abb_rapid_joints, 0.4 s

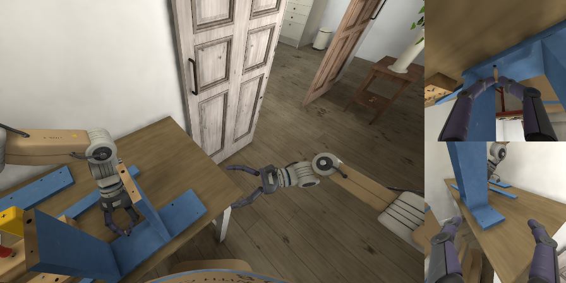R joints 35 31 -50 66 -58 34 99, 371 -82 131, 0 97 -24, 100 0 0, 124, tips 0 -71 146, 0 70 147. L joints 79 29 -120 82 -69 21 -121, 260 277 61, -50 -5 -87, 11 -99 0, 3, tips 0 13 145, 0 -7 147. Torso joints 603. Base. Camera 96 -3 671, 66 -2 -75, -4 -100 0
T_ROB_R: MoveAbsJ [34.5,31.3,-50.1,65.7,-58.0,34.4,98.7], vmax, fine, tool0;
T_ROB_R: g_MoveTo 123.8;
T_ROB_R: Set_thumb [0.0,-70.8,146.3];
T_ROB_R: Set_index [0.0,69.7,147.1];
T_ROB_L: MoveAbsJ [79.4,28.7,-119.9,82.3,-69.0,20.8,-121.4], vmax, fine, tool0;
T_ROB_L: g_MoveTo 3.3;
T_ROB_L: Set_thumb [0.0,12.8,145.3];
T_ROB_L: Set_index [0.0,-7.1,146.7];
Set_torso [603.5];
Set_base [0.0,0.0,0.0];

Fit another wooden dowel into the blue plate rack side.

T_ROB_R: g_MoveTo 123.9;
T_ROB_R: Set_thumb [0.0,-70.7,146.3];
T_ROB_R: Set_index [0.0,69.7,147.0];
T_ROB_L: MoveAbsJ [78.3,30.5,-120.1,81.9,-66.9,21.0,-123.9], vmax, fine, tool0;
T_ROB_L: g_MoveTo 0.0;
T_ROB_L: Set_thumb [0.0,7.4,143.1];
T_ROB_L: Set_index [0.0,1.9,142.8];
Set_base [0.1,0.0,0.0];
